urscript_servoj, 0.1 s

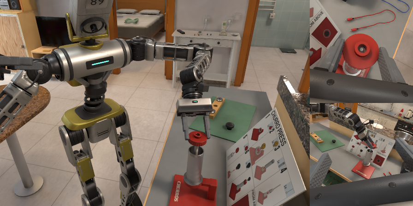R joints 14 51 57 131 -47 86 -33, 253 -263 513, 43 90 -11, 83 -34 43, 110. L joints 86 47 -87 108 60 -49 -143, 555 98 279, 63 -42 -65, -56 -83 -1, 57. Torso joints 468. Base. Camera 946 -384 737, -68 54 -49, 62 79 0
servoj([0.2408, 0.8889, 0.9869, 2.2873, -0.8134, 1.4926, -0.5722]) # right
rq_move(0) # right
servoj([1.5087, 0.8256, -1.5149, 1.8917, 1.0486, -0.8507, -2.4910]) # left
rq_move(123) # left
set_torso([0.468])
set_base([0.000, 0.000, 0.0000])

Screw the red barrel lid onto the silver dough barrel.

servoj([1.4552, 0.8238, -1.5324, 1.8858, 0.9803, -0.8115, -2.4668]) # left
rq_move(146) # left
